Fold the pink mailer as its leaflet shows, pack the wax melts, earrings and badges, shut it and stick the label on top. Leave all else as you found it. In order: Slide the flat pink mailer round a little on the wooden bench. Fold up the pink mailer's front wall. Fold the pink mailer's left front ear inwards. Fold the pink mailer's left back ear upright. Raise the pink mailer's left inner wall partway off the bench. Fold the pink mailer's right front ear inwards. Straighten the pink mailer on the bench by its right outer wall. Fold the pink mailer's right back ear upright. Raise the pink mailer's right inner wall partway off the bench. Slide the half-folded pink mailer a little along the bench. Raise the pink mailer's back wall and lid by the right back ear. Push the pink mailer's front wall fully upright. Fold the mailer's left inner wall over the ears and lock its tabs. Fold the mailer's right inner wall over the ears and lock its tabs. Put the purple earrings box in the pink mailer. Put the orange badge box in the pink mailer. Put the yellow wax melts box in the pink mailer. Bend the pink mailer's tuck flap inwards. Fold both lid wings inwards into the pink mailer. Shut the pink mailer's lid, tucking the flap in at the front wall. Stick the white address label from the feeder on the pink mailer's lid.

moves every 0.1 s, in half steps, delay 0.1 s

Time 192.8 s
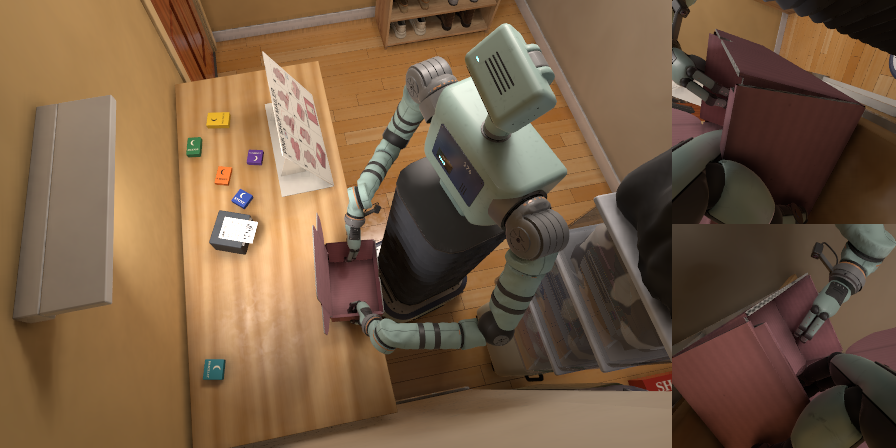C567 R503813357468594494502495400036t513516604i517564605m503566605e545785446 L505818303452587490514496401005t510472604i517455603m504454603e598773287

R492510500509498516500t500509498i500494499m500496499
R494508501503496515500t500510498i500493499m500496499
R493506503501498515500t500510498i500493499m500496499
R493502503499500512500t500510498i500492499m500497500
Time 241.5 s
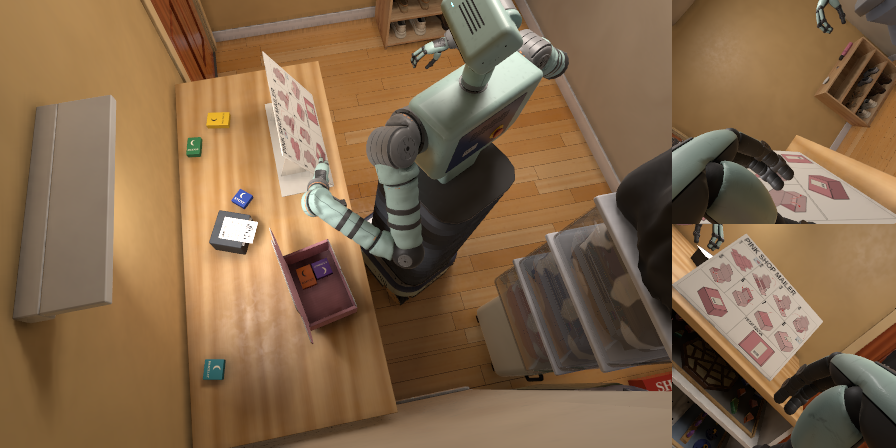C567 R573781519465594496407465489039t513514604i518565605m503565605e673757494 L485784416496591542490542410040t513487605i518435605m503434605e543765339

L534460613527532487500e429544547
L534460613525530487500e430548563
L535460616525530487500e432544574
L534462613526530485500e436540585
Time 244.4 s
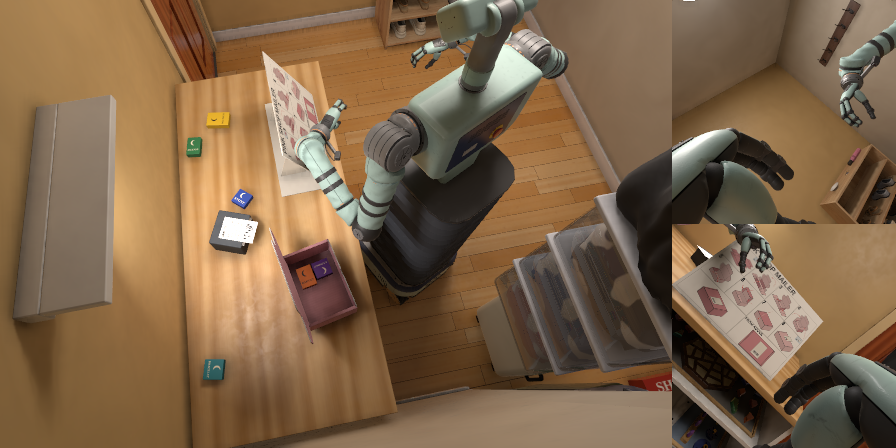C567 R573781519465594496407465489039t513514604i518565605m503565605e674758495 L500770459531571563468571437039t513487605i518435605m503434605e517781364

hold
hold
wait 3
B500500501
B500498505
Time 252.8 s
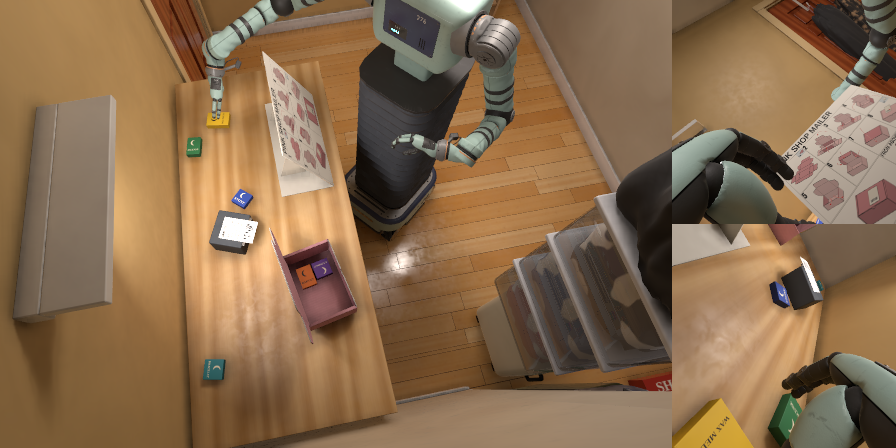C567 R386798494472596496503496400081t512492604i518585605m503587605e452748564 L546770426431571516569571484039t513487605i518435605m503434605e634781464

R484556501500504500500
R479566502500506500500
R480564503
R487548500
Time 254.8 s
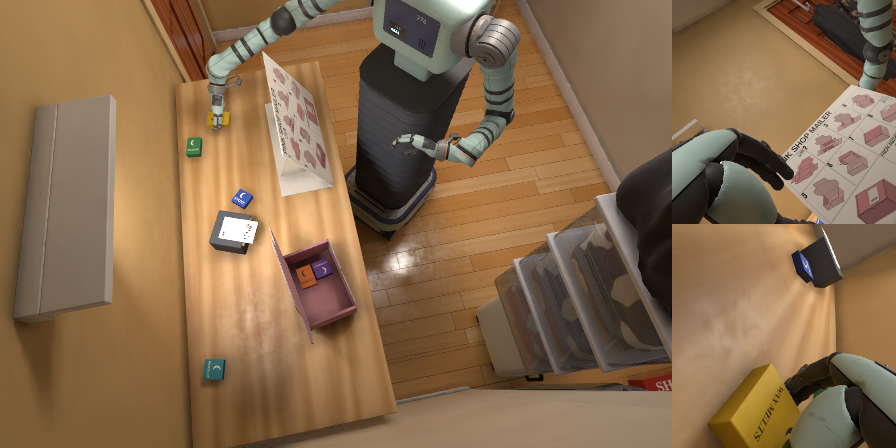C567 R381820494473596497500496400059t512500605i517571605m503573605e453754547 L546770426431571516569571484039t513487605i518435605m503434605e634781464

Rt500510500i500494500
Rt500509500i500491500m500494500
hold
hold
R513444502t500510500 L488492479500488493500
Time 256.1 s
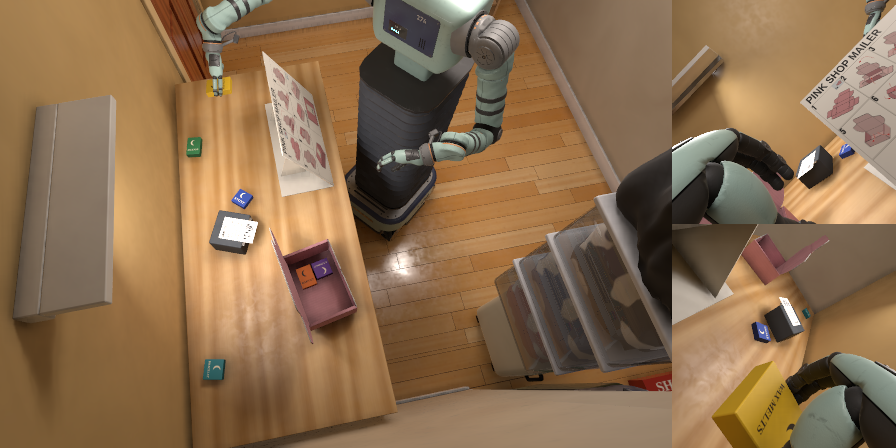C567 R395773496483598488511490401055t513503605i518571606m503571605e450738574 L533766405450587496585550515039t513487605i518435605m503434605e621782447

R563388480489480482500 L468484449502472481500e444488451
R570394467490480483500 L468484449502470481500e442484451
R574404458490480483500 L472486451500472483500e445484456
R578408453489480484500 L483490470500484490500e464490475
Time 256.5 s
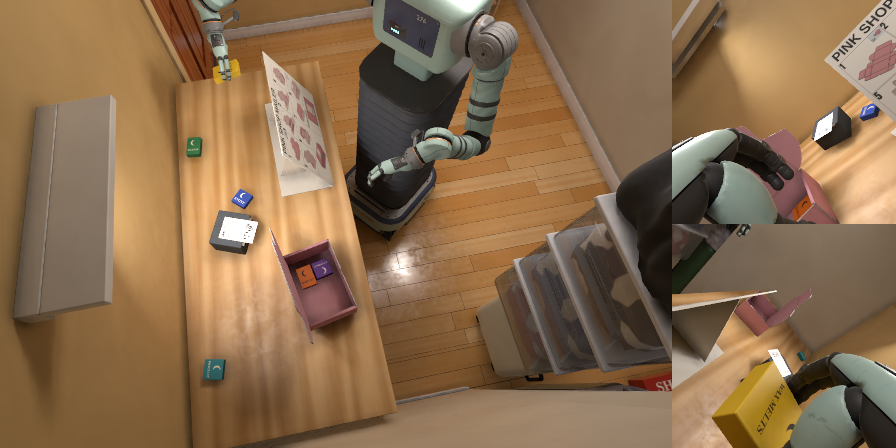C567 R409750490498598479523480405055t513503605i518571606m503571605e448728576 L525763393465593488587537534039t513487605i518435605m503434605e609779436

R575416454489482484500 Le486496492
R549446472493488490500
R520478493
hold
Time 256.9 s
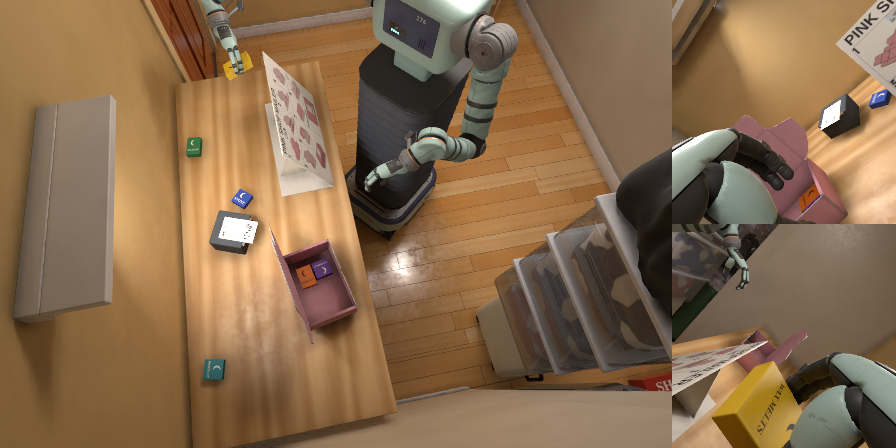C567 R422737483508596474531473409055t513503605i518571606m503571605e445724572 L524763390468594487586534538039t513487605i518435605m503434605e604778433

hold
hold
hold
Rt499511500i500494500 L506498499
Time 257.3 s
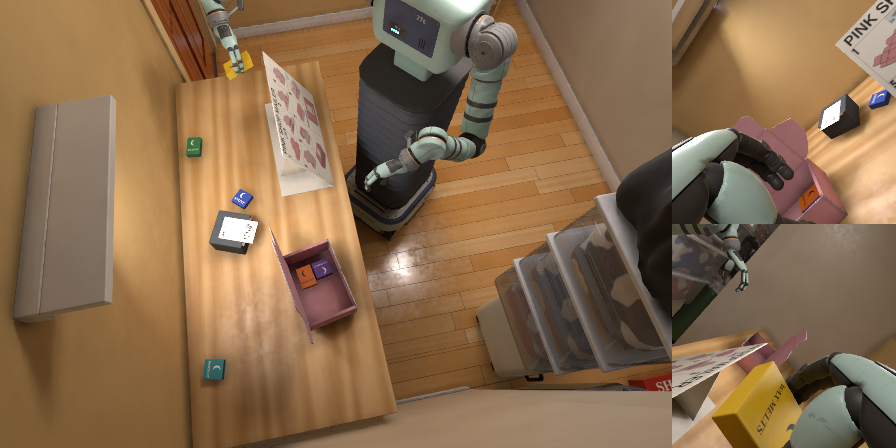C567 R421737483509596474531472409055t513503605i518571606m503571605e445724572 L524763391468594486586534538039t513487605i518435605m503434605e604778433

hold
hold
hold
hold
B501502500
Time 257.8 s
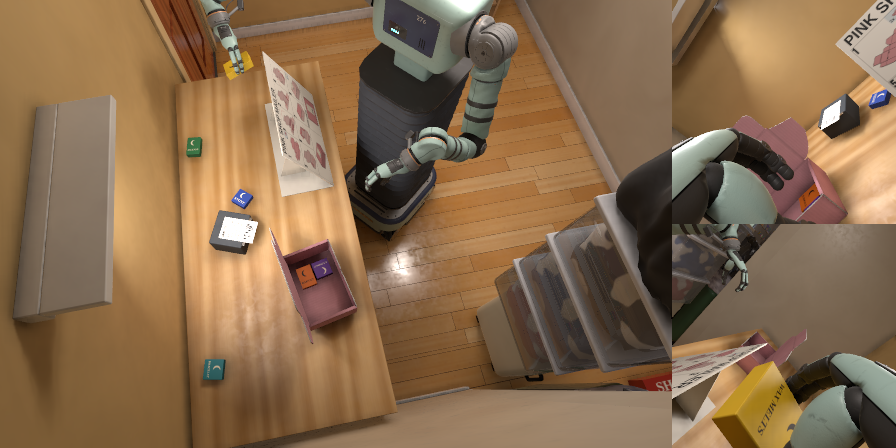C567 R422737483509596474531472409055t512503605i518571606m503571605e445724572 L524763391468594486586534538039t513487605i518435605m503434605e605778433

B504507497
B507514493
B511521490
B515528487
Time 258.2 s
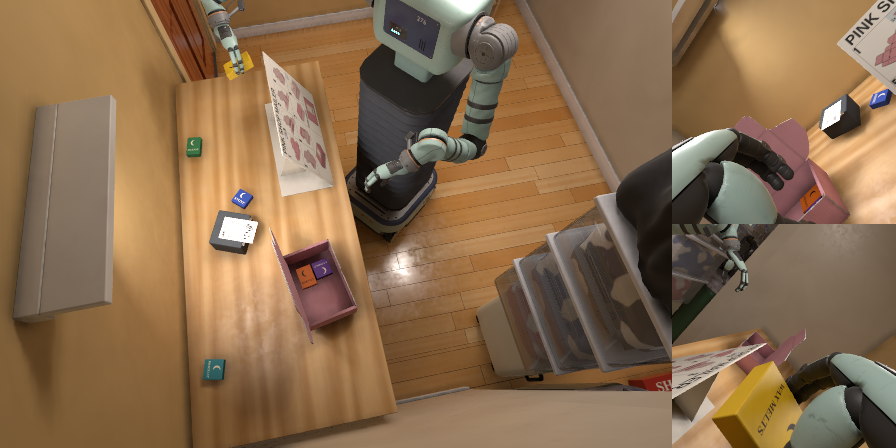C567 R422737481509596473530472409055t512503605i518571606m503571605e448724568 L524762388468594487587534536039t513487605i518435605m503434605e606778426

B519535484
B522541481
L502500497 B525546478
B527551476
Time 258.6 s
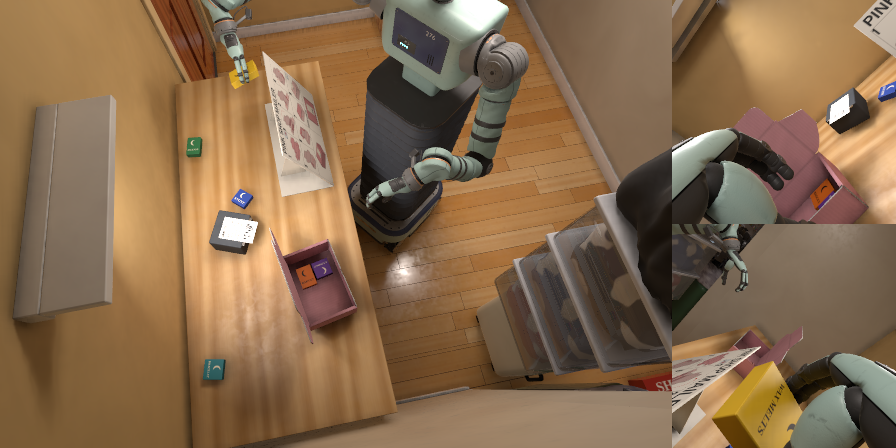C567 R427736472507596473526472407055t512503605i518571606m503571605e456724560 L524763374468594488588534533039t513487605i518435605m503434605e607778411

B529554474
B531557473
B533560472
B533561472
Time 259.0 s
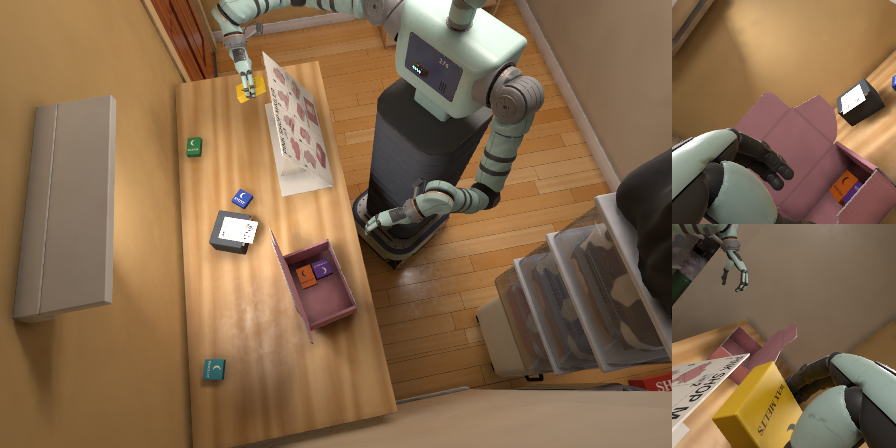C567 R434737455505596473517472405055t512503605i518571606m503571605e472724537 L522763349467594491591534525039t513487605i518435605m503434605e608778374

B533560472
Rt501511500m501496499 B533559472
B532559472
B530556473
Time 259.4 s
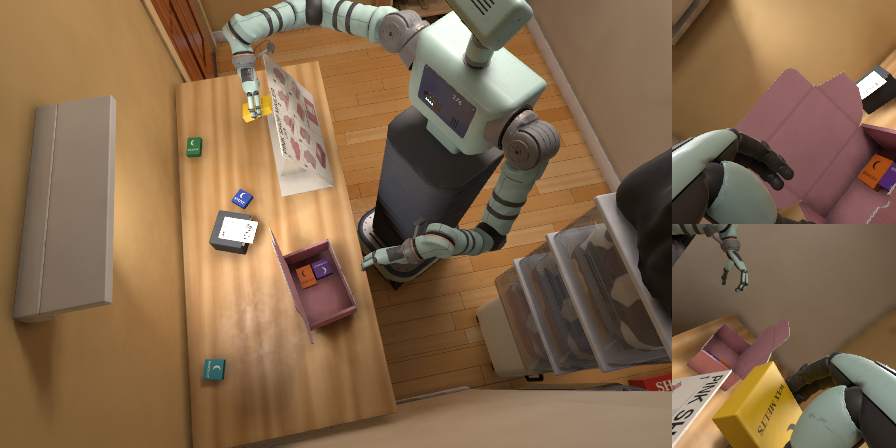C567 R440737437502596473509473404055t512503605i518571606m504571605e485724517 L518763324466594494592534517039t513487605i518435605m503434605e606778342

B528552475
B526549478
B524544480
B521538482
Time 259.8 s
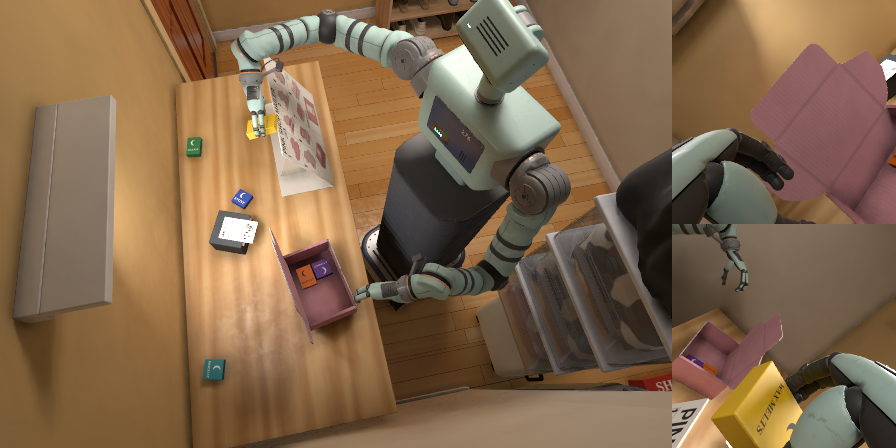C567 R444736422500596473502473404055t513503605i518571606m504571605e494724499 L513763303466594497593534510039t513487605i518435605m503434605e602778316

B517532485
B513525488
B510518491
B506511495
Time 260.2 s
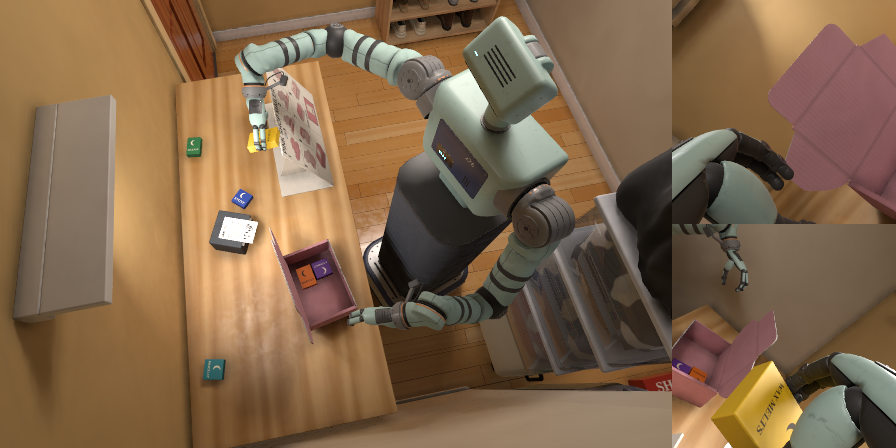C567 R445736413499596473497473404055t513503605i518571606m504571605e499724490 L509763291466594499594534506039t513487605i518435605m503434605e599778303

hold
hold
R506500500 B500500500
R525518464503494505500
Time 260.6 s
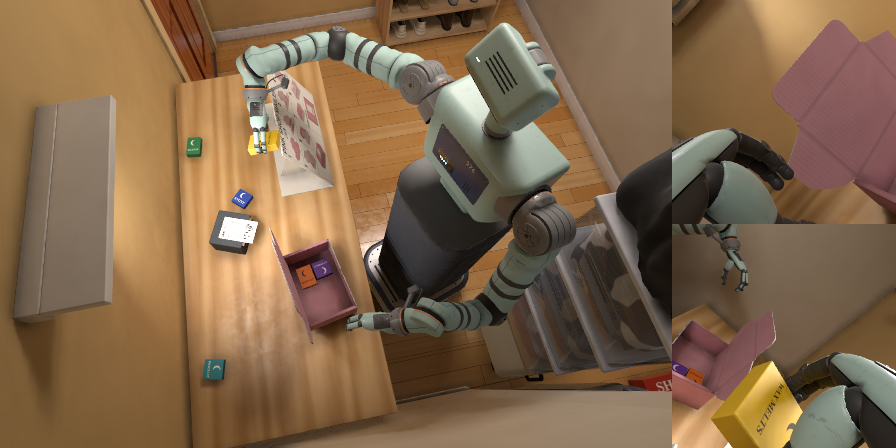C567 R445737412499596473497472404055t513503605i518571606m504571605e499724488 L509763290466594499594534505039t513487605i518435605m503434605e599778301

R548536422505490510500t502511500i499494499
R559544405507488510500
R563544406507488510500
R562544410505488510500
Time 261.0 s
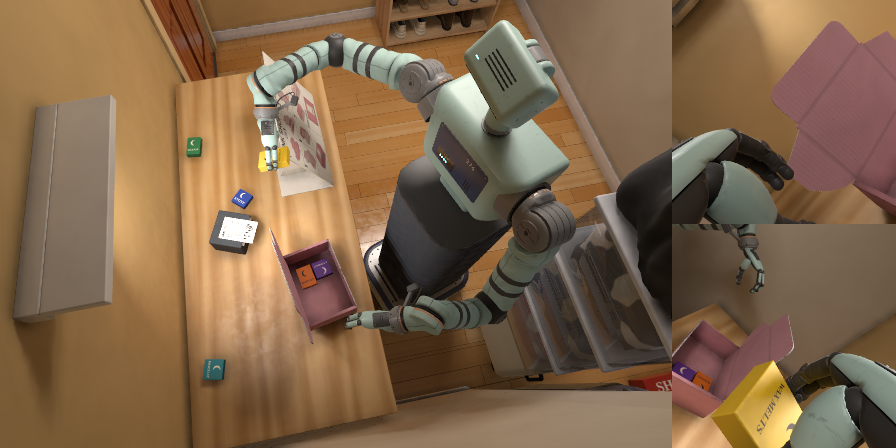C567 R455745397495597477506477403055t514503605i517571605m504571605e496730483 L509763290466594499594534505039t513487605i518435605m503434605e599778301

R563544414505488510500
R563544414505488512500
R562544410505488512500e482544434
R560546407505488510500t499511500e484546427
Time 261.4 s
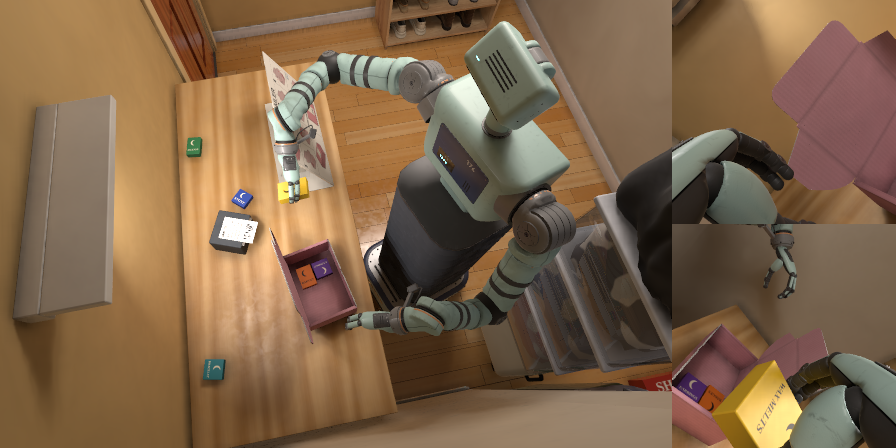C567 R468756377488597481516482403055t514503605i517571605m504571605e492738471 L509763290466594498594534505039t513487605i518435605m503434605e599778301

R562546410505488510500e487542423
R562544410505488510500e491540418
R558544409505488512500e495538411
R550546406507488512500e500534406
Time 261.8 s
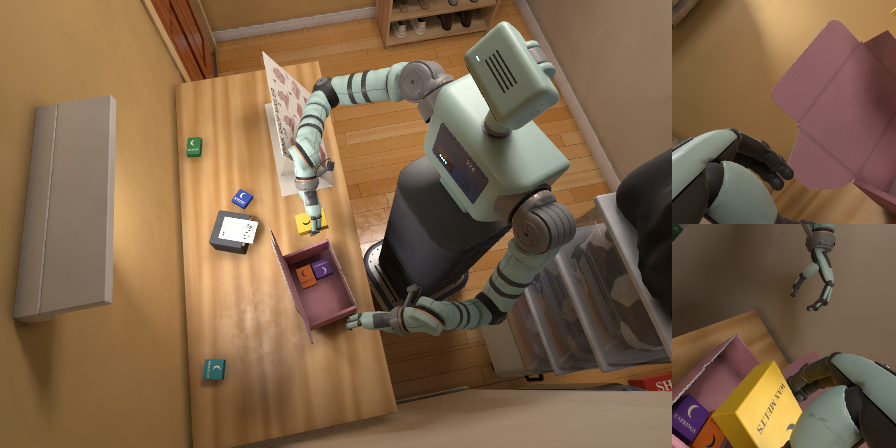C567 R480767357483597484526489404055t513503605i517571605m504571605e489747452 L509763290466594499594534505039t513487605i518435605m503434605e599778301

R540548405505488510500
R522550402505490510500
R504550401504492507500
R493558404501494504500
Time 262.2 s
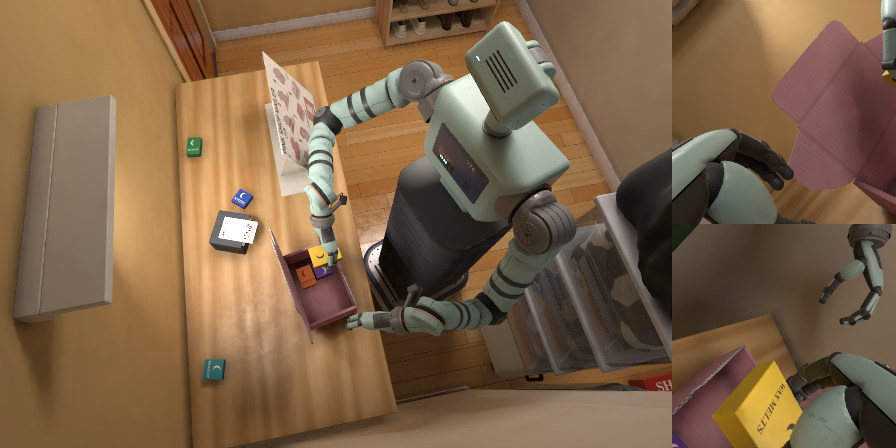C567 R486778335477596487534495406055t513503605i517571605m504571605e491752430 L509763290466594499594534505039t513487605i518435605m503434605e599778301

R487568415
R488586440
R493600467
R498610487
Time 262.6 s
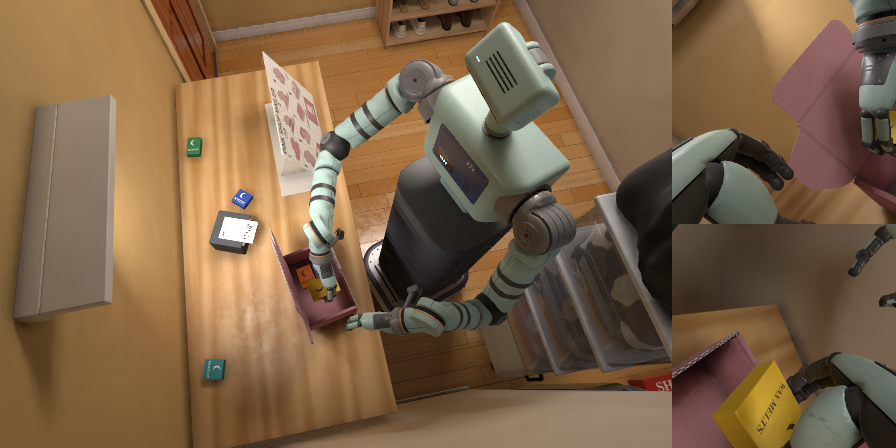C567 R484793320476596487536496407055t513503605i517571605m504571605e496754418 L509763290466594499594534505039t513487605i518435605m503434605e599778301

R498606499
R498574506
R500540506
R501522504
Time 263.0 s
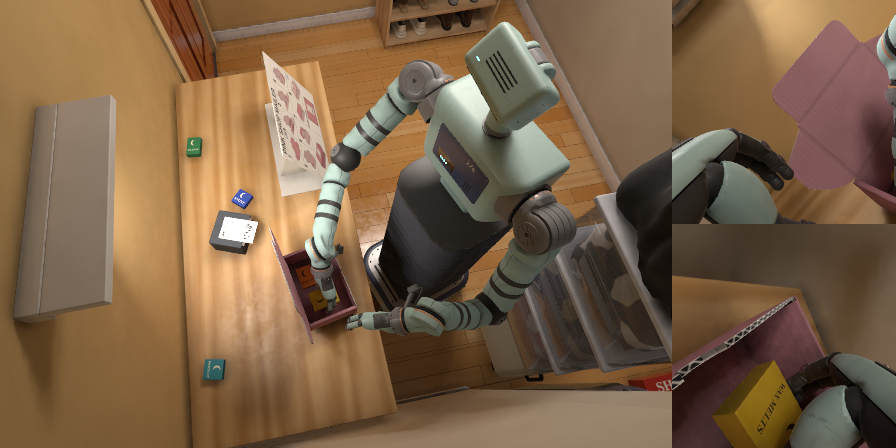C567 R484815318476596486536496407055t513503605i517571605m504571605e504761413 L509763290466594499594534505039t513487605i518435605m503434605e599778301

R501516502t499508500i500495500m500497500
R501508502t500503500i500498500m500499500
Rt500499500i500501500m500501500
Rt500499500i500501500m500501500
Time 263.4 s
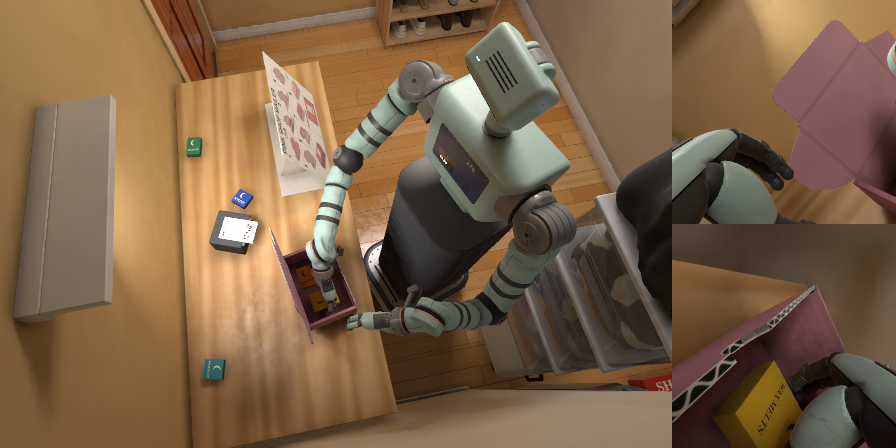C567 R484818317476596486536496407056t513503605i517571605m504572605e505761412 L509763290466594499594534505039t513487605i518435605m503434605e599778301

Rt500499500i500502500m500502500
Rt500498500i500503500m500503500
Rt500495500i500507500m500507500
Ri500507500m500507500
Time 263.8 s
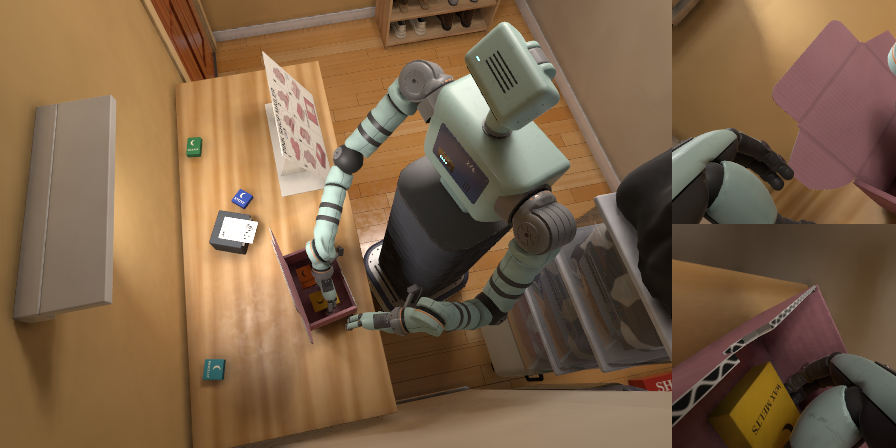C567 R484818318476596486536496407062t513500605i517574605m504575605e505761412 L509763290466594499594534505039t513487605i518435605m503434605e599778301

Rt500498500
Rt500501500
R501492502
R501462502
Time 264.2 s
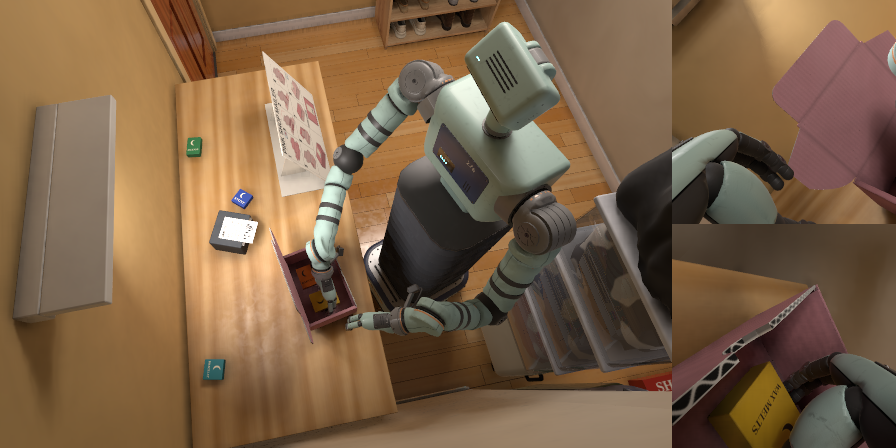C567 R484818318476596486536496407070t513497605i518580605m504580605e505761413 L509763290466594499594534505039t513487605i518435605m503434605e599778301

R501432502
R501420502
R501418502500502500500
R500420508496512493500
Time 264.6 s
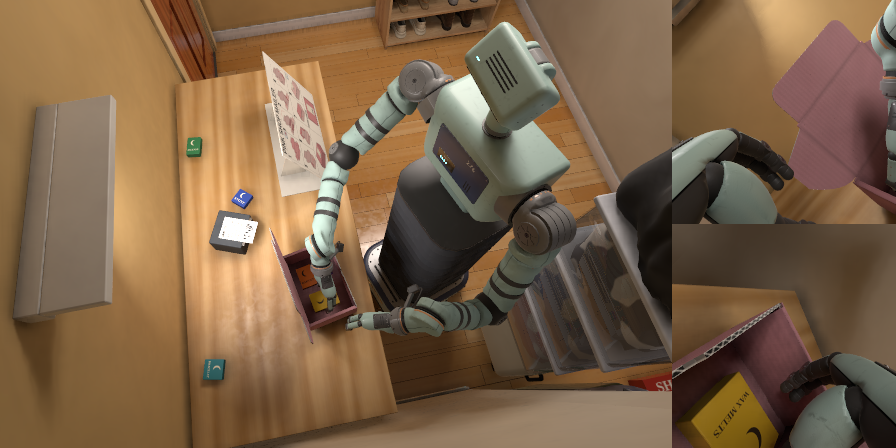C567 R483804318475596486536496407070t513498605i517580605m504581605e499757416 L509763290466594499594534505039t513487605i518435605m503434605e599778301

R497422516492522485500
R497430532487532480500
R496440551484538475500e501522561
R495456567483540474500
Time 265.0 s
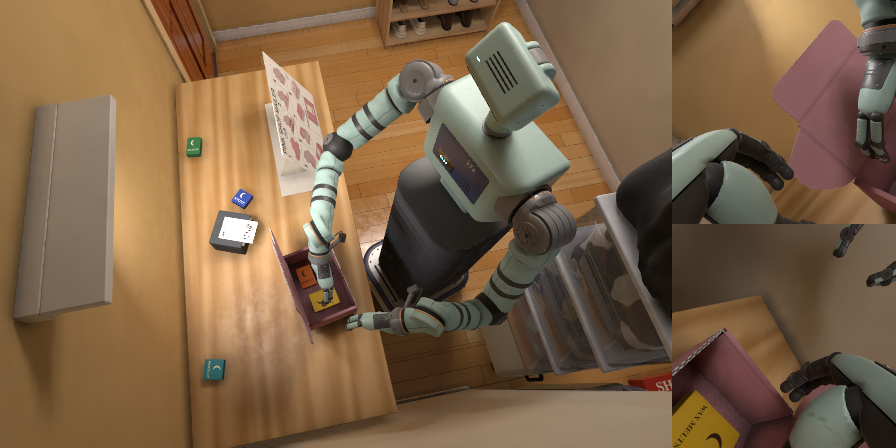C567 R483790321482597484520488403070t513498605i517580605m504581605e497757422 L509763290466594499594534505039t513487605i518435605m503434605e599778301

R492470577483542474500
R494478579483544472500
R495484574484540475500
R497492545490524485500
